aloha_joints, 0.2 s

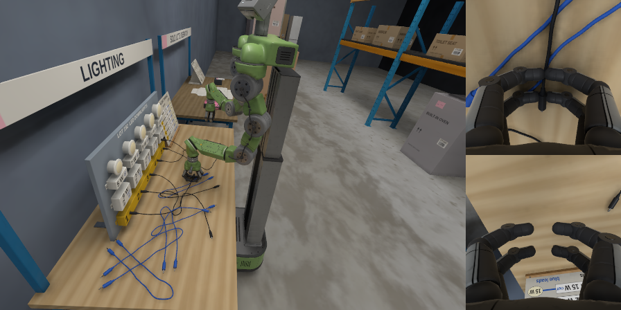R joints 57 -31 65 69 133 130 -3, 271 -485 919, 0 0 -100, 18 98 0, 22, tips 18 -19 131, 18 19 131, -18 19 131, -18 -20 131. L joints -25 -26 26 87 33 -106 -124, 322 87 776, 0 0 -100, 100 -4 0, 0, tips 19 8 129, 18 -6 129, -18 -12 129, -18 11 129. Torso joints 811. Base. Camera 171 1117 1636, -6 -84 -54, -100 1 10
[-0.430, -0.452, 0.453, 1.523, 0.582, -1.845, -2.168, 0.00, 0.019, 0.008, 0.129, 0.018, -0.006, 0.129, -0.018, -0.012, 0.129, -0.018, 0.011, 0.129, 0.987, -0.535, 1.137, 1.203, 2.324, 2.270, -0.058, 0.18, 0.018, -0.019, 0.131, 0.018, 0.019, 0.131, -0.018, 0.019, 0.131, -0.018, -0.020, 0.131, 0.811, 0.000, 0.000, 0.000]

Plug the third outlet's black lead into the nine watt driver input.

[-0.430, -0.462, 0.464, 1.535, 0.591, -1.863, -2.158, 0.00, 0.019, -0.006, 0.120, 0.018, 0.015, 0.114, -0.018, 0.009, 0.115, -0.018, -0.010, 0.115, 0.988, -0.536, 1.138, 1.203, 2.324, 2.271, -0.058, 0.18, 0.018, -0.020, 0.131, 0.018, 0.019, 0.131, -0.018, 0.020, 0.131, -0.018, -0.019, 0.131, 0.811, 0.000, 0.000, 0.000]
